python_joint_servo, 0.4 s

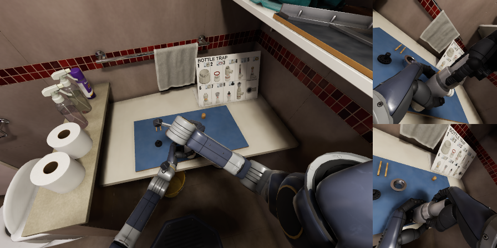R joints 24 30 -67 106 -9 -111 73, 447 -123 956, -4 -2 -100, 81 -59 -2, 43, tips 16 17 124, 24 76 126, 6 75 125, -10 43 56, -22 42 51. L joints 21 -2 -56 73 -13 12 96, 452 -125 896, 25 -96 -14, -97 -25 0, 51, tips 15 -10 124, 24 -75 125, 6 -76 125, -10 -43 56, -22 -42 51. Torso joints 666. Base. Head -14 52. Camera 106 -19 1520, 60 -15 -79, -24 -97 0
right.servo_j([0.414, 0.526, -1.162, 1.844, -0.149, -1.946, 1.275])
right.gripper.move(0.043)
right.move_thumb(0.016, 0.017, 0.124)
right.move_index(0.024, 0.076, 0.126)
right.move_middle(0.006, 0.075, 0.125)
right.move_ring(-0.010, 0.043, 0.056)
right.move_little(-0.022, 0.042, 0.051)
left.servo_j([0.363, -0.041, -0.978, 1.272, -0.223, 0.214, 1.667])
left.gripper.move(0.051)
left.move_thumb(0.015, -0.010, 0.124)
left.move_index(0.024, -0.075, 0.125)
left.move_middle(0.006, -0.076, 0.125)
left.move_ring(-0.010, -0.043, 0.056)
left.move_little(-0.022, -0.042, 0.051)
torso.move(0.666)
base.move(0.000, 0.000, 0.000)
head.move(-0.246, 0.908)

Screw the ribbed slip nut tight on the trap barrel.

right.servo_j([0.188, 0.466, -0.895, 1.787, -0.292, -2.005, 1.290])
right.gripper.move(0.028)
right.move_thumb(0.019, 0.053, 0.113)
right.move_index(0.022, 0.056, 0.121)
right.move_middle(0.006, 0.056, 0.119)
right.move_ring(-0.011, 0.042, 0.056)
right.move_little(-0.021, 0.041, 0.051)
left.servo_j([0.362, -0.045, -0.973, 1.275, -0.232, 0.214, 1.672])
left.gripper.move(0.036)
left.move_thumb(0.017, -0.048, 0.116)
left.move_index(0.022, -0.057, 0.121)
left.move_middle(0.005, -0.057, 0.119)
left.move_ring(-0.010, -0.043, 0.055)
head.move(-0.243, 0.908)
